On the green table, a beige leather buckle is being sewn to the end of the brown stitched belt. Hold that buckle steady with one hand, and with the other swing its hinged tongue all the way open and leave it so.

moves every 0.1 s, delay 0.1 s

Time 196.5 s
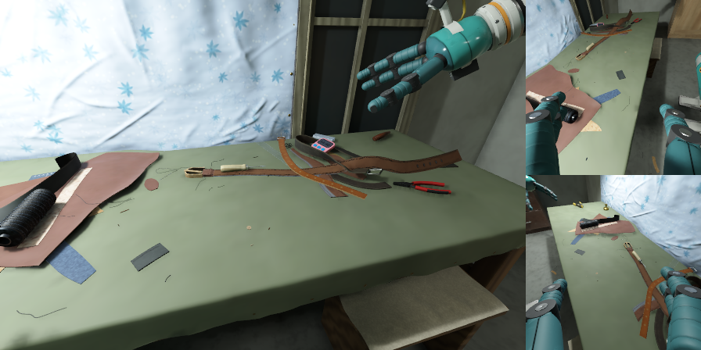C530 R547521352420555525524491597126t500425646i512574647m488574647e623508273 L391539294561560552554517417126t500575645i512426647m488426647e387527200

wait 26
R493499503t500507500i500493500m500493500 L503497508501500501500t500492500i500508500m500508500
R485498506t500512500i500488500m500488500 L507494518502500502500t500488500i500512500m500512500
R476497510501500500500t500511500i500489500m500489500 L512490529503499502500t500489500i500511500m500511500
R468496514t500509499i500490499m500490499 L515488538504499503500t500491500i500511500m500511500
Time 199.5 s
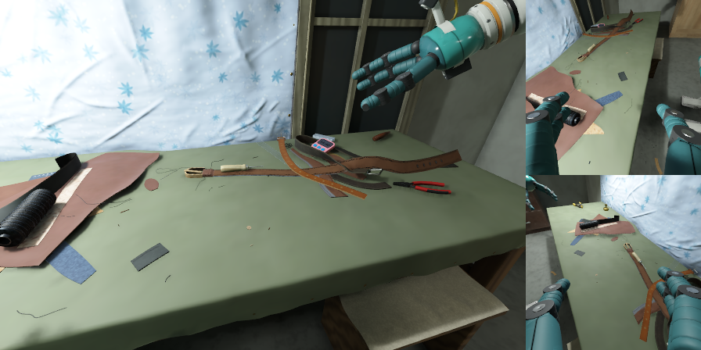C530 R542520354420555525524491597113t500434646i512564647m488564647e621508277 L393537299560560553553519418113t500566646i512436647m488436647e386527205

R463495516501501500500t500507500i500489500m500489500 L518485544505499504500t500493500i500504500m500504500
R461495517t500506500i500489500m500489500 L519484547505499504500t500494500i500504500m500504500
R461495516501501500500t500506500i500488500m500488500 L519484547505498504500t500496500i500504500m500504500
R461495516t500507500i500489500m500489500 L518485547505498504500t500503500i500503500m500503500e503499541
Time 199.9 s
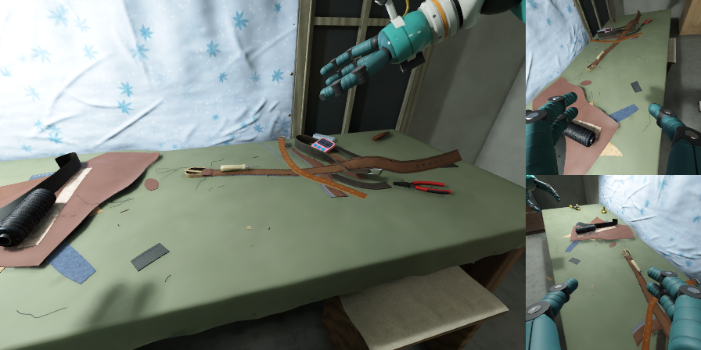C530 R527519361421555526524490596092t500443646i512552647m488552647e612508290 L400531318556560558553528420097t500557646i512442647m488442647e385527220

R460495516502501500500t500507500i500491500m500491500 L519484548505499505500t500502500e505498542
R460495517t500508500i500495500m500495500 L519484548505499504500t500501500i500501500m500501500
R461494517t500508500i500497500m500497500 L518484547505498504500t500493500i500505500m500505500
R461494516501500500500t500501500i500499500m500499500 L518485546505498504500t500498500i500501500m500501500
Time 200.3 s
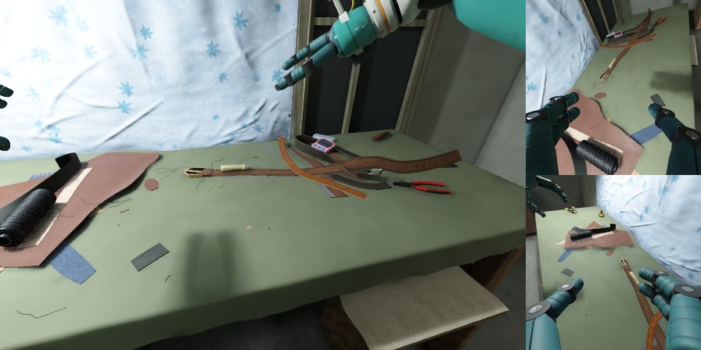C530 R507516370421555527525488596072t500453646i512542647m488542647e600509302 L410523342550559564553538424094t500557646i512446647m488446647e387524239

R461495516t500501500i500495500m500495500 L519484547506498504500t500493500i500505500m500505500
R461495516501501501500t500501500i500499500m500499500 L519484547506499504500t500500499i500499500m500499500
R461495516t500504500 L519484547505499505500
R460495516502501500500t500504500 L519484547505498505500
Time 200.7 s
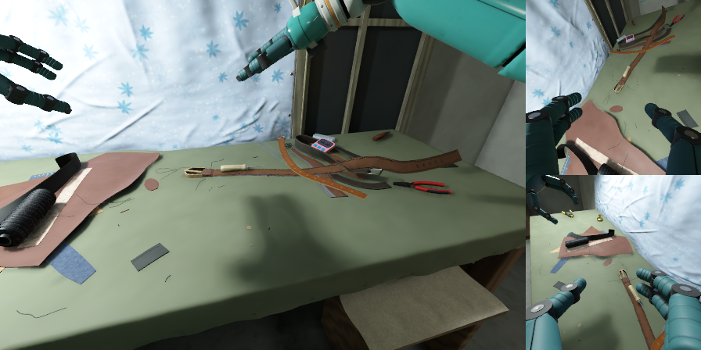C530 R492514376421554528525487596068t500454646i512540647m488540647e585508311 L417517360546557568551546427088t500553646i512448647m488448647e392519257

R460495516t500502500i500499500m500499500 L519484547505498504500
R461495516t500506499i500495499m500495499 L519485547505499504500t500501500
R463495515501501500500t500502500i500501500m500501500 L517485545505499504500
R467496514t500501500i500502500m500502500 L516487541505498504500
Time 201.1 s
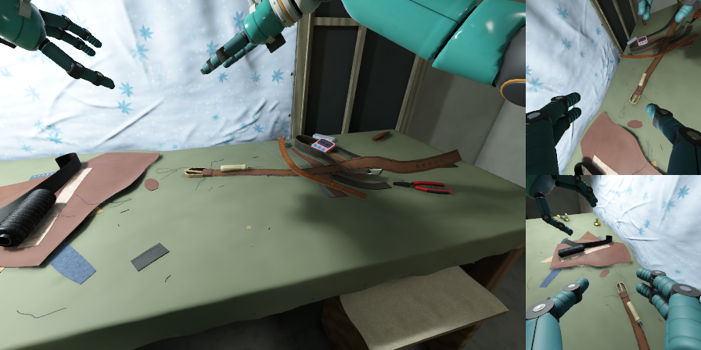C530 R475513383421554529526486596062t500459645i512538646m488538646e569505318 L425510380542554573549554432091t500555645i512447647m488447647e400511273

R472496511501501500500 L514488534505498503500
R477497509 L511491527503499502500
R484498506 L507494518502499502500
R490498504501500500500 L504496512
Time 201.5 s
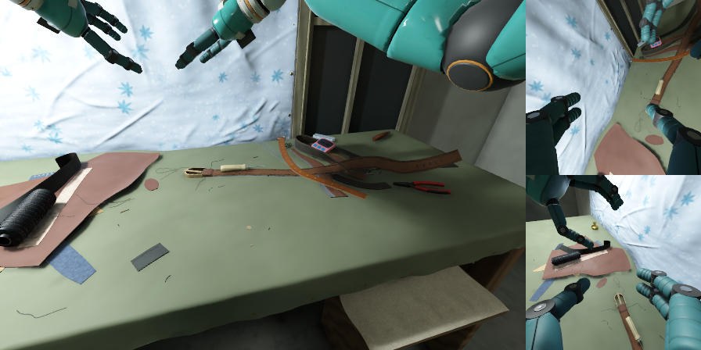C530 R463511388421553531527485595064t500459646i512540647m488540647e559502320 L431505395538552576548560436091t500555645i512446647m488446647e407505281

R496499502
R499500501 L501500502501500500500
L500501500
hold
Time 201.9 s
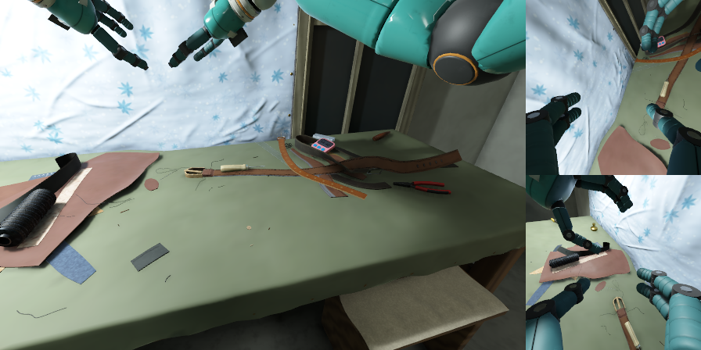C530 R462511389421553531527484595064t500459646i512540647m488540647e558502321 L431505396537551577548561436091t500555645i512446647m488446647e408504282

hold
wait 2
R500504500e500505500 L500504500e501504501
R500509500e498512500 L500509500e502511501
R499516500499500500500e497520500 L500516500499500500500e501517502
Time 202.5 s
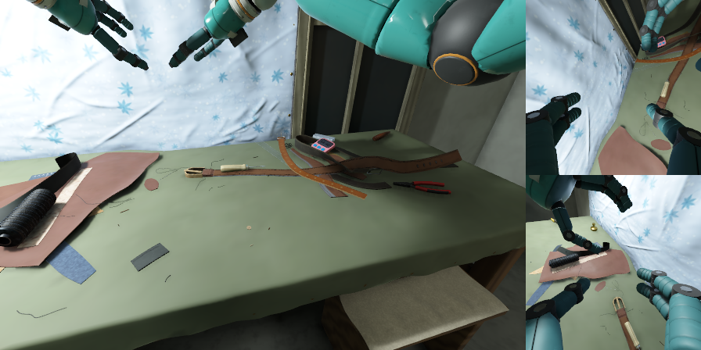C530 R462513389421553531527484595064t500459646i512540647m488540647e558504321 L431507396537551577548561436091t500555645i512446647m488446647e408507282

R499520500e497526501 L500520501e499522502
R500524501e498530501 L500524501e498527502
R500528501e498533501 L500528500e499530501
R500526500e498531501 L499527500e499530501
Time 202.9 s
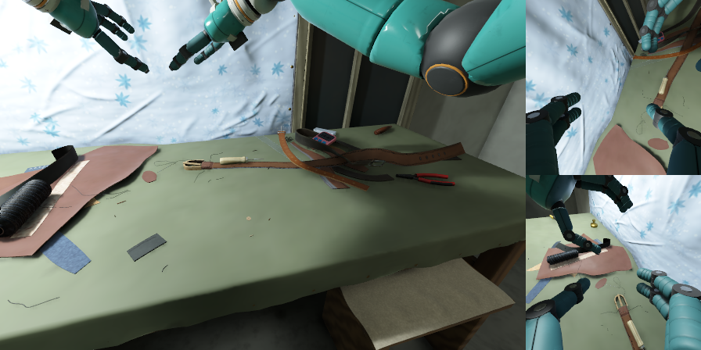C529 R461512389421553531527485595064t500459646i512540647m488540647e555506322 L430506397537552577548560436091t500555645i512446647m488446647e406508284

R500523500e499529502 L500523500e498527502
R500521500e499527503 L500521500e497526503
R499520500e499526504 L500520500e497525504
R499520500e499526504 L500520501e497526504
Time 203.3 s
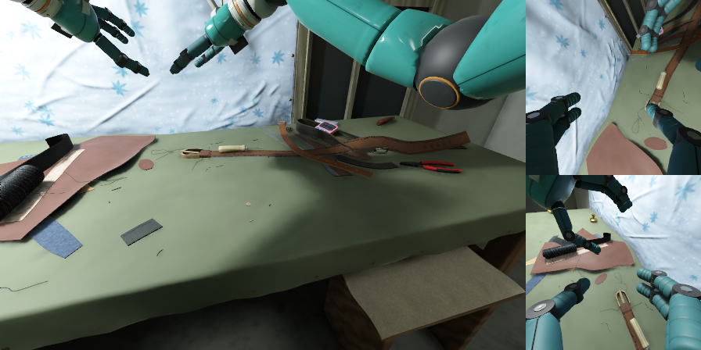C530 R458515390421553531527485595064t500459646i512540647m488540647e552511322 L427509398538552576547560436091t500555645i512446647m488446647e402511285

R500519501e500526505 L500519501e497525504
R501521501e500527504 L500520500e497526504
R500519500e499527504 L500519500e497526504
R500520500e499527504 L500520500e497526504
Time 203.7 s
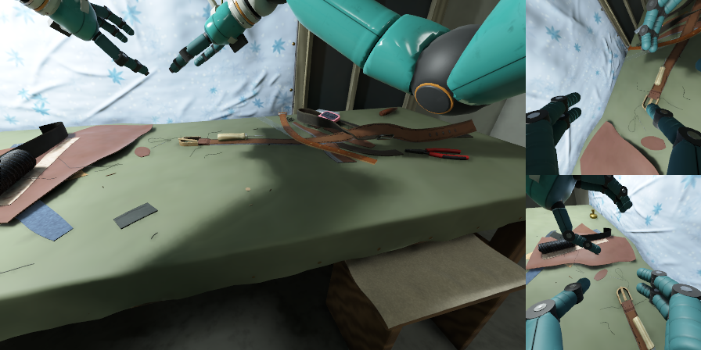C529 R462512387421553530526485595064t500459646i512540647m488540647e556512323 L431506395537552577548560436091t500555645i512446647m488446647e406512283

R499518500e499526505 L500518500e497525504
R500518500e499526505 L500518500e497525504
R500518500e499526505 L500518500e497524504
R500519500e500526504 L500519500e497525504
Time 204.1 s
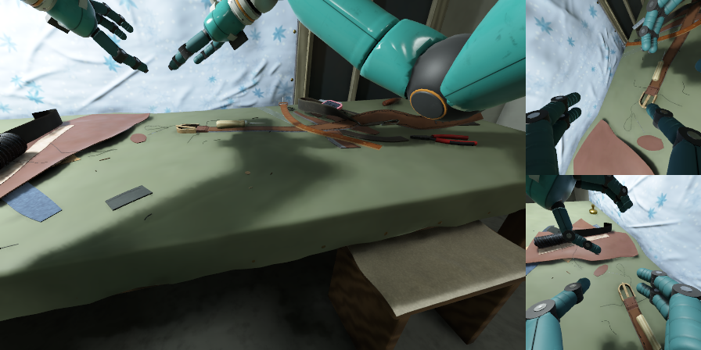C530 R461512387421553530526485595064t500459646i512540647m488540647e555515324 L430506394537552577548560436091t500555645i512446647m488446647e403515285

R500520500e499526504 L500519500e497525503
R500519500e499525503 L500519500e497524503
R500518499e499524502 L500518499e497523502
R500516499e499523502 L501516499e498521502
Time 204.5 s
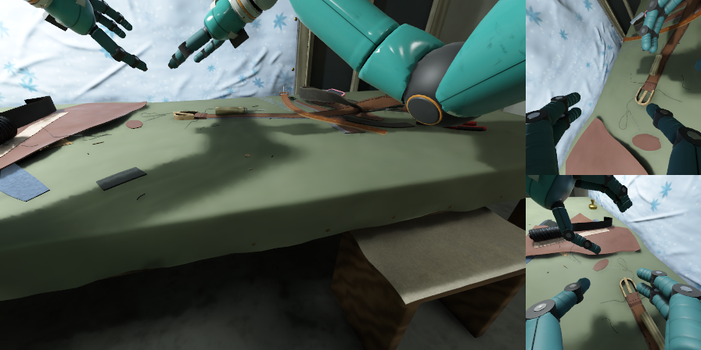C529 R461510385421553530526485595064t500459646i512540647m488540647e555515324 L430504392536552577548560437091t500555645i512446647m488446647e403515284

R500514500e498520502 L501514500e498519502
R500510500e498515500 L500510500e498513501
R500505499
L500501499
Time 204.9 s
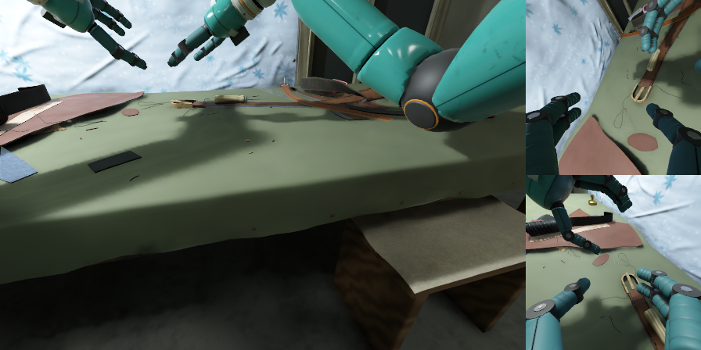C529 R460508385421553530526485595064t500459646i512540647m488540647e554515325 L429502392536552577549560437091t500555645i512446647m488446647e402513284

hold
hold
hold
R498507508 L497507509
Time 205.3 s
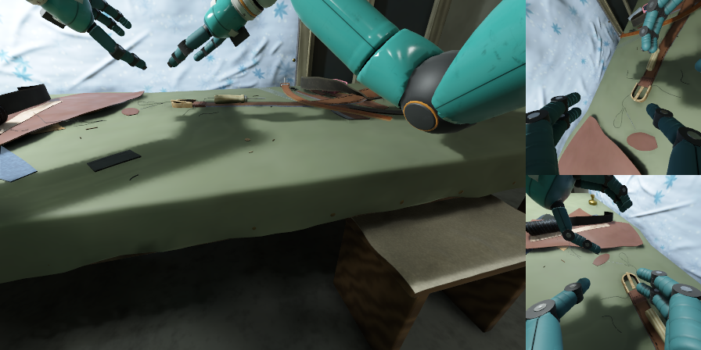C529 R460508385421553530526485595064t500459646i512540647m488540647e554514324 L429502392536552577549560437091t500555645i512446647m488446647e402513284

R496514518501500500500 L494515519500499499500
R495523530 L490523531499499498500
R494528538 L487527539498498497500
R494528535 L489527536
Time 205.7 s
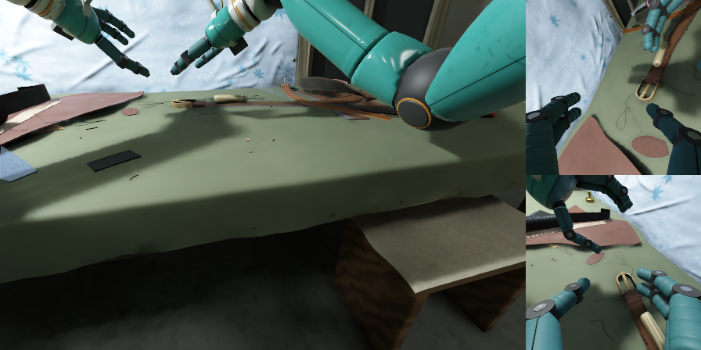C529 R459515394421553530525484595065t500459646i512540647m488540647e549512326 L426509402537552577550558436091t500555645i512446647m488446647e405509290

R494524526 L493525528499498498500
R495518516 L497519518
R496513508 L499513509
R498506503 L500507503
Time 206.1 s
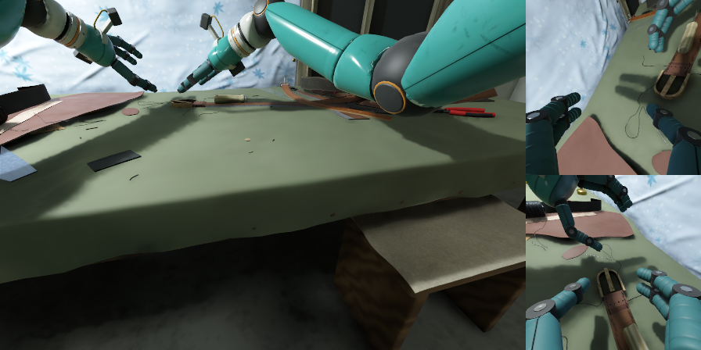C529 R456525404421553530526484595065t500459646i512541647m488541647e543510327 L424519412537552577553556436091t500555645i512446647m488446647e409505294

L500502501
hold
hold
hold
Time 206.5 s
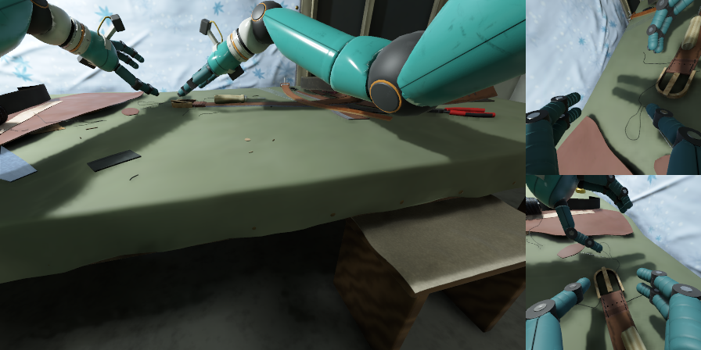C529 R456526405421553531526484595065t500459646i512540647m488541647e543510327 L424520413536552577553556437091t500555645i512446647m488446647e410505295

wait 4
R499501500 L500501500
R496503500 L502502501
R492506500 L505505501
R489509501 L507507501
R489512501 L507509500
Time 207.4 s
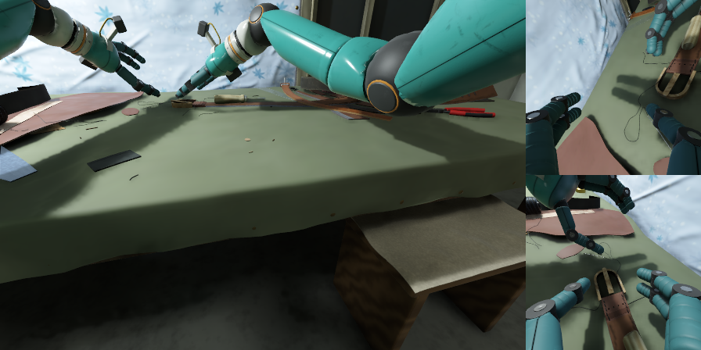C529 R453528405421553530526484595065t500459646i512541647m488541647e541509327 L425522413536552577553556437091t500555645i512446647m488446647e411505295

R492512500 L505509500
R496511500 L503508500
R499508500 L502506500
R499505500 L501504500
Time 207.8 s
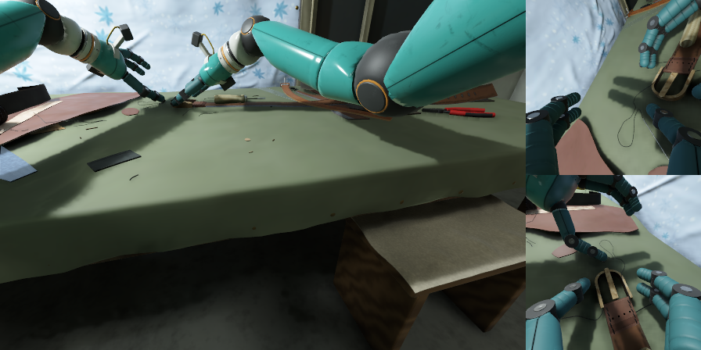C529 R451533405421553531526484595065t500459646i512540647m488541647e538510326 L427525413536552577553556437091t500555645i512446647m488446647e412507294

R499503500
hold
hold
hold
Rt500499500i500507500m500496500
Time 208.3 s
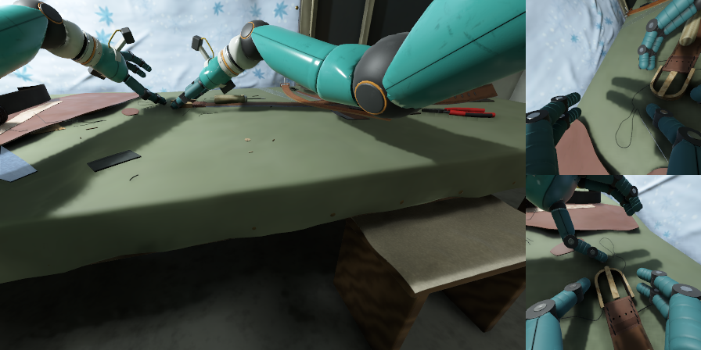C529 R450533405421553531526484595065t500459646i512541647m488540647e538510326 L427525413536552577553556437091t500555645i512446647m488446647e412507294

Rt500509500i500510500m500492500
Rt500511500i500510500
Ri500509499m500493500
Rt500506500i500507500m500493500
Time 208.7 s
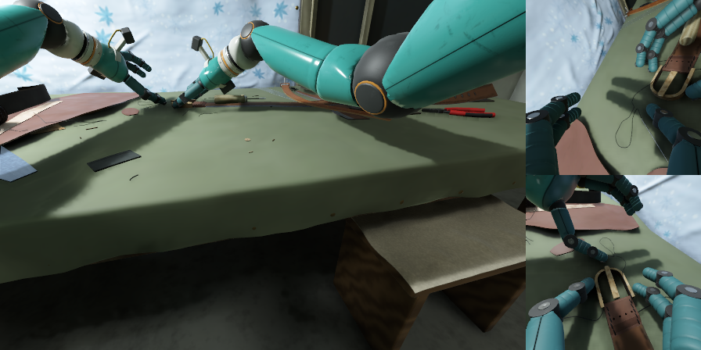C529 R450533405421553531526484595058t500468646i512552646m488533647e538510326 L427525413536552577553556437091t500555645i512446647m488446647e412507294

Rt500505499i500506500m500493500
Rt500506499i500504500
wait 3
Rt500504499m500493499
hold
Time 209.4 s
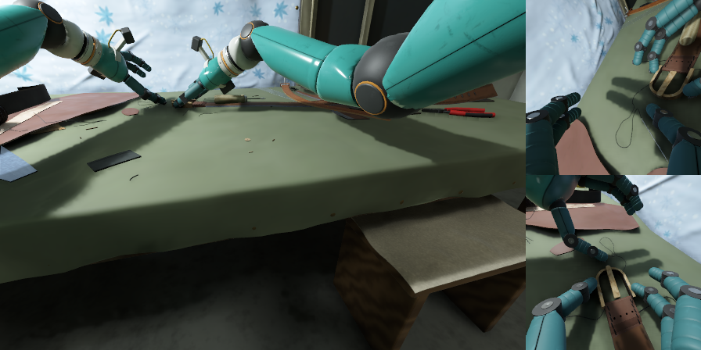C529 R450533405421553531526484595059t500468646i512557646m488532647e538510326 L427525413536552577553556437091t500555645i512446647m488446647e412507294

hold
hold
hold
hold
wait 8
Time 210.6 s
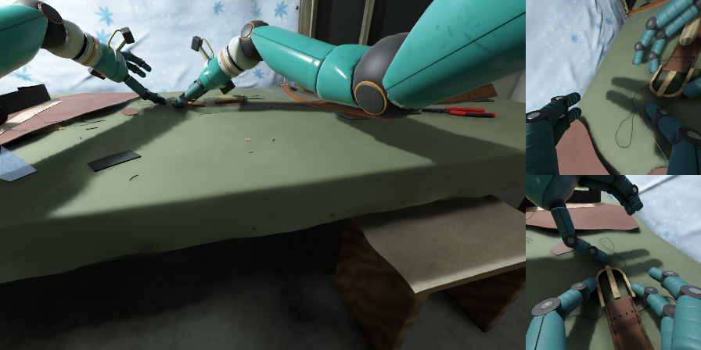C529 R450533405421553531526484595059t500468646i512557646m488532647e538510326 L427525413536552577553556437091t500555645i512446647m488446647e412507294

hold
hold
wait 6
L505500501
L510500502
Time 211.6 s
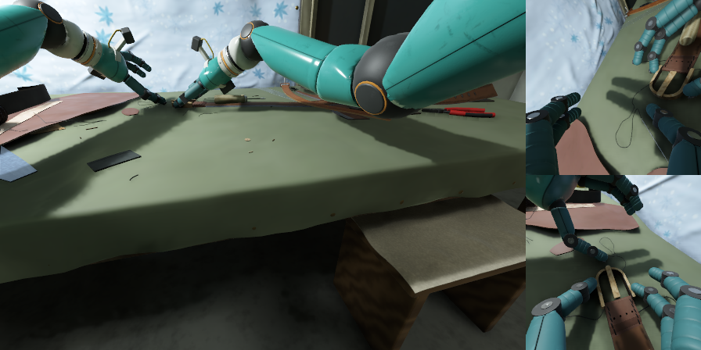C529 R450533405421553531526484595059t500468646i512557646m488532647e538510326 L427525413536552577553556437091t500555645i512446647m488446647e412507294

L510500502
L506500501
L505497500
L505493500
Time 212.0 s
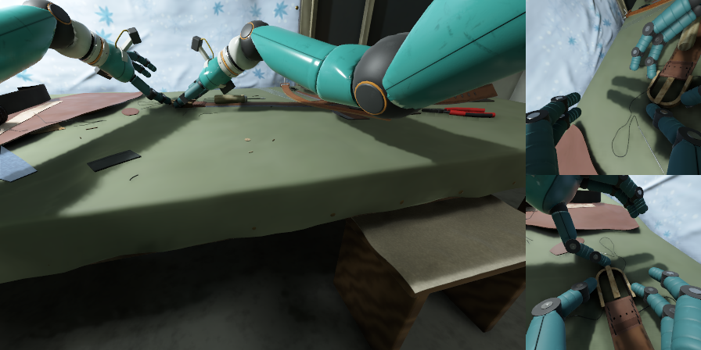C529 R450533405421553531526484595059t500468646i512557646m488532647e538510326 L430525414536552577553556437091t500555645i512446647m488446647e414507295

L506490500
L508488500
L511487501
R500500500 L512487501
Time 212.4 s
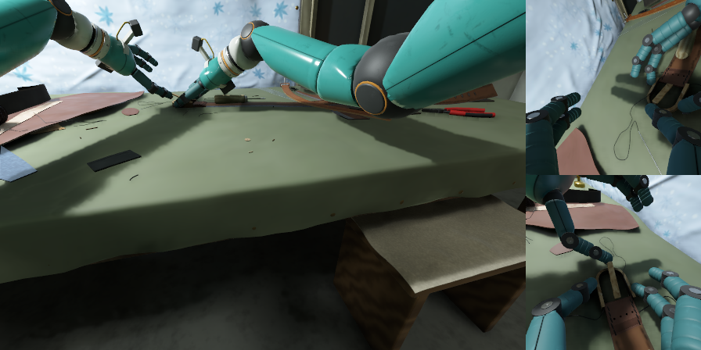C529 R450533405421553531526484595059t500469646i512557646m488532647e538510326 L434520414536552577553556437091t500555645i512446647m488446647e414506296

L514489500
L516492500
L518494500
L518497500
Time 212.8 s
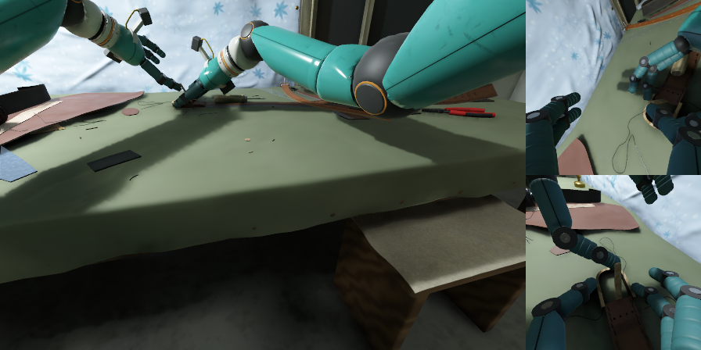C529 R450533405421553531526484595059t500469646i512557646m488532647e538510326 L439516414536552577553556437091t500555645i512446647m488446647e417506297

L517499500
L515500500
L513501500
L510502500
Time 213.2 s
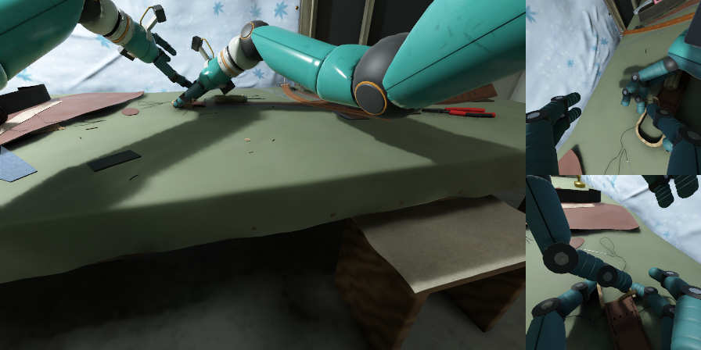C529 R450533405421553531526484595059t500469646i512557646m488532647e538510326 L447516414536552577553556437091t500555645i512446647m488446647e420507297

L507502501
L505501501
L504501500
hold
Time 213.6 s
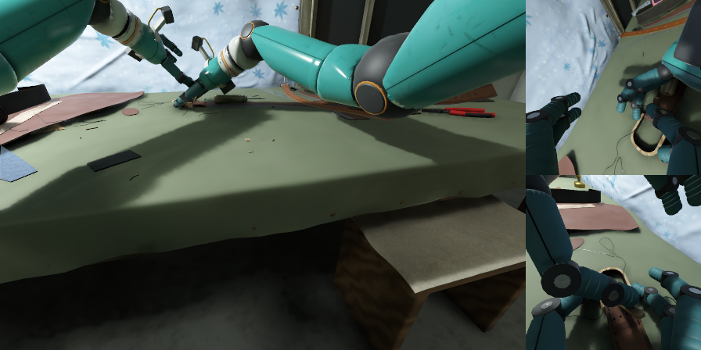C529 R450533405421553531526484595059t500469646i512557646m488532647e538510326 L449516414536552577553557437090t500554645i512446647m488446647e421507297

L500500500
L496498500t500503500
L490495500
L486494500
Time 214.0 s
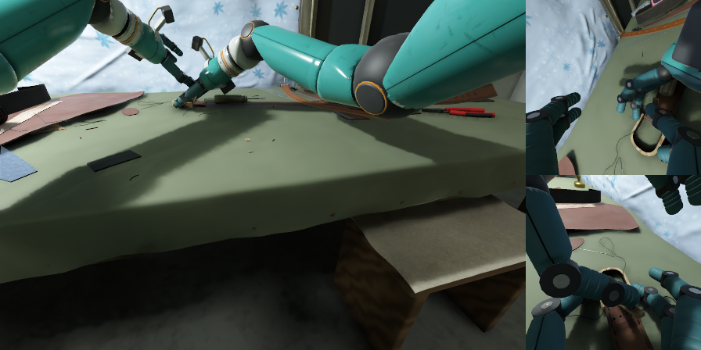C529 R450533405421553531526484595059t500469646i512557646m488532647e538510326 L447515414536552577553556437092t500556645i512446647m488446647e420506297

L490496500t500500501
Lt500499500
Lt500499500
hold
hold
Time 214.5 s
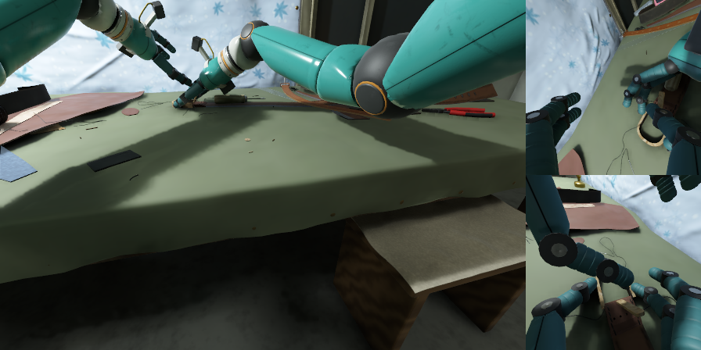C529 R450533405421553531526484595059t500469646i512557646m488532647e538510326 L445514414536552577553556437091t500555646i512446647m488446647e419506297

hold
hold
hold
hold
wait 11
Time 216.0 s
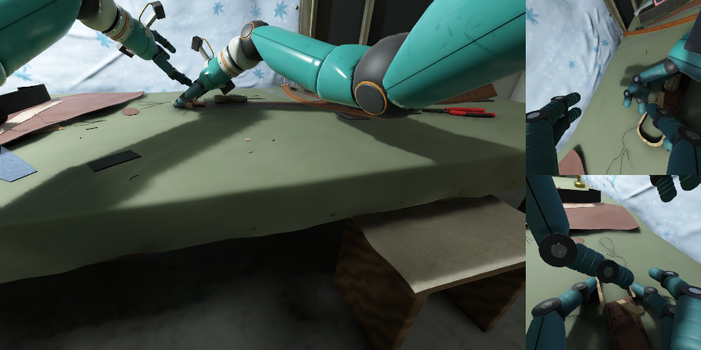C529 R450533405421553531526484595059t500469646i512557646m488532647e538510326 L445514414536552577553556437091t500555646i512446647m488446647e419506297

hold
hold
hold
hold
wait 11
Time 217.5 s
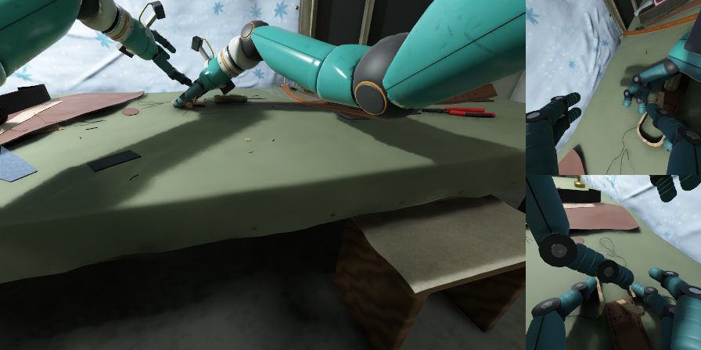C529 R450533405421553531526484595059t500469646i512557646m488532647e538510326 L445514414536552577553556437091t500555646i512446647m488446647e419506297

hold
hold
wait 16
Rt500502499m500496499 L498496497
Rt500501500m500499500 L497493493
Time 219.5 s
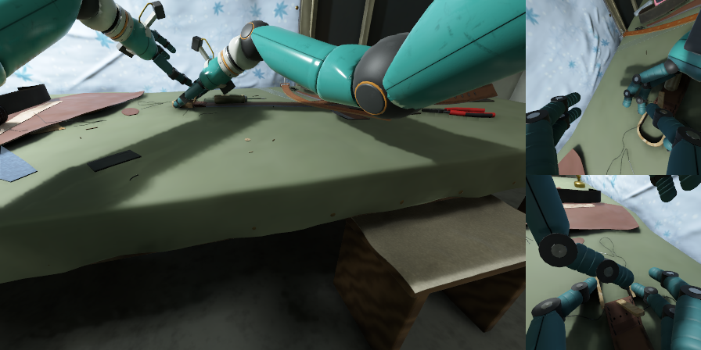C529 R450533405421553531526484595059t500469646i512557646m488532647e538510326 L445514414536552577553556437091t500555646i512446647m488446647e418506297

Rt500499500i500502500m500501500 L494489489
Rt500497500i500503500m500503500 L493487486
R500499500t500496500i500505500m500504500 L493485485
R500498500t500489500i500507500m500510500 L493486485
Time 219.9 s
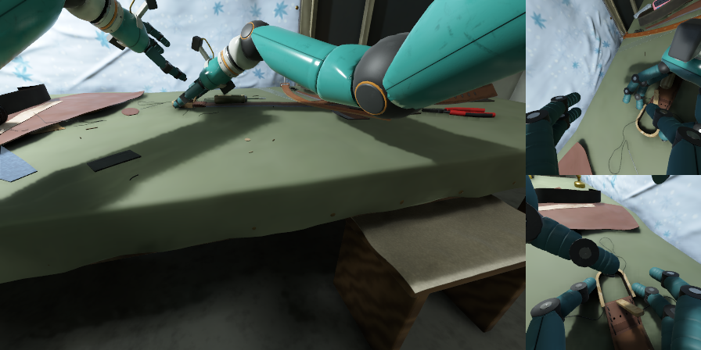C529 R450533405421553531526484595063t500466645i512559647m488534647e538510326 L442509408536552577553556437091t500555646i512446647m488446647e415508294

R501494500t500478500i500514500m500520499 L492486485
R504488500t500478500i500512500m500521499 L493486485
R510481500m500515499 L493486485
R516475501i500499500 L492486485
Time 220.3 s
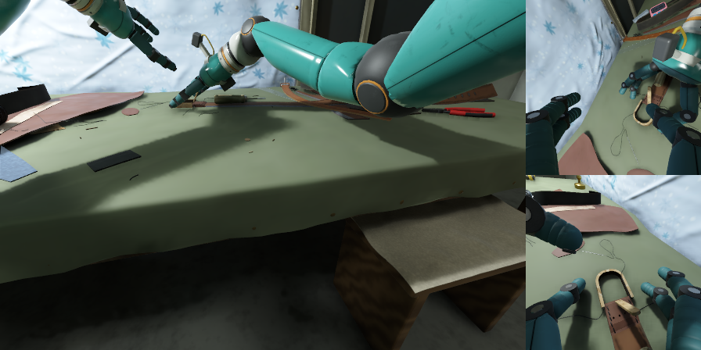C529 R452530405421553531526484595101t500445646i512573646m488554647e540510327 L439503402536552577553556437091t500555646i512446647m488446647e410510292

R523471501i500496500m500502500 L493486485
R529469500i500494500 L493486485
R531473500i500494500 L494488487
R528477501i500494500 L495490490
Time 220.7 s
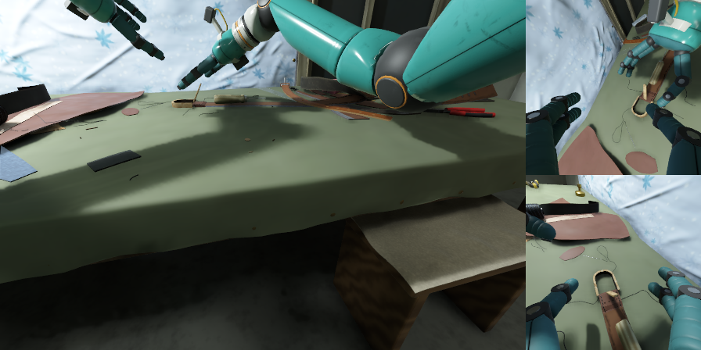C529 R464516405421553531526483595104t500441646i512567647m488558647e549508329 L436497395536552577553556437091t500555646i512446647m488446647e407510290

R521484501i500494500 L497493493499500500500
R514490500500500501500i500494500 L498496496
R507496500i500494500 L499498498
hold
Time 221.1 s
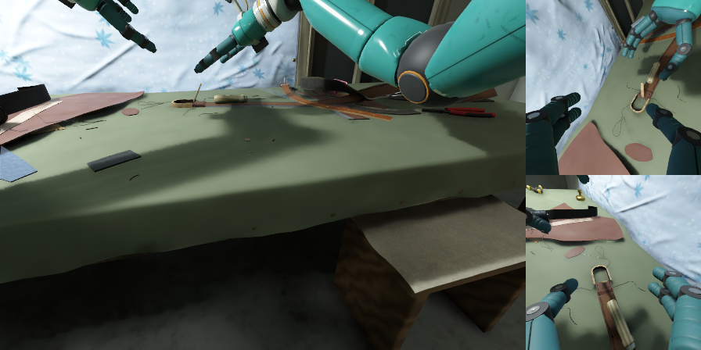C529 R471511405421552531526484595100t500441646i512560647m488558647e554507329 L435494393536553577553556436091t500555646i512446647m488446647e405510289

hold
hold
hold
hold
